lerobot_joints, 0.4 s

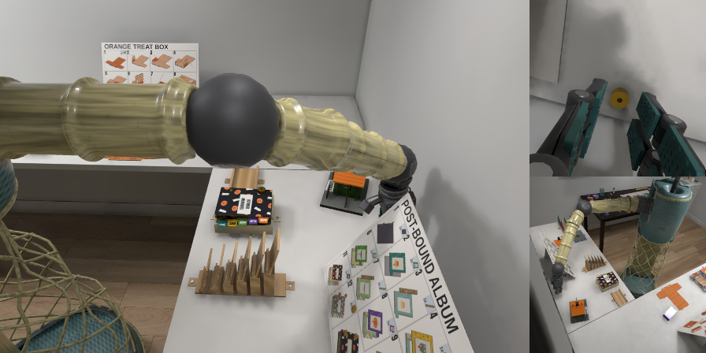R joints 100 53 40 63 109 50 -130, 839 -692 907, 12 -12 -99, 72 70 0, 34. Torso joints 811. Base. Camera 178 -928 1603, 52 58 -63, 73 -68 -1
{"j1.pos": 99.6, "j2.pos": 52.9, "j3.pos": 40.1, "j4.pos": 62.9, "j5.pos": 109.1, "j6.pos": 50.1, "j7.pos": -129.9, "grip.pos": 30, "t1.pos": 811.0, "forward.pos": 0.0, "left.pos": 0.0, "turn_left.pos": 0.0}

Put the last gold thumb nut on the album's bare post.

{"j1.pos": 98.7, "j2.pos": 52.5, "j3.pos": 40.3, "j4.pos": 62.1, "j5.pos": 109.2, "j6.pos": 49.4, "j7.pos": -130.0, "grip.pos": 30, "t1.pos": 811.0, "forward.pos": 0.0, "left.pos": 0.0, "turn_left.pos": 0.0}
